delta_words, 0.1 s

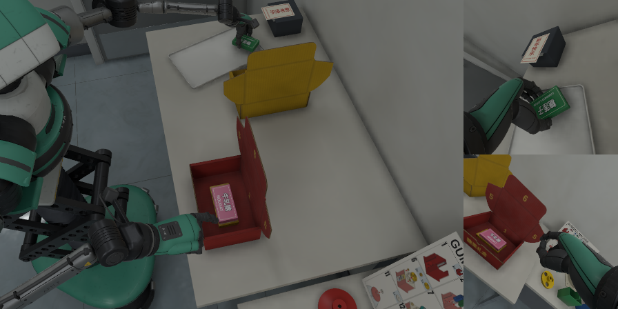R -87 812 307, 18 98 8, 90 -20 39, 0, tips 32 78 95, 29 110 121, 5 40 64, -10 37 59, -22 38 55. L 43 1025 1179, 1 100 0, -49 1 -87, 51, tips 15 -14 125, 21 -80 125, 4 -81 125, -13 -81 122, -28 -78 109. Base. Camera 1842, 0 84 54, 100 0 0

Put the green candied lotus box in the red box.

R left 1t500500500i500500500m500499500r500500500l501500500 L left 1 up 38 close 15t500489499i500507500m500503500r500501500l500500500 B500500500
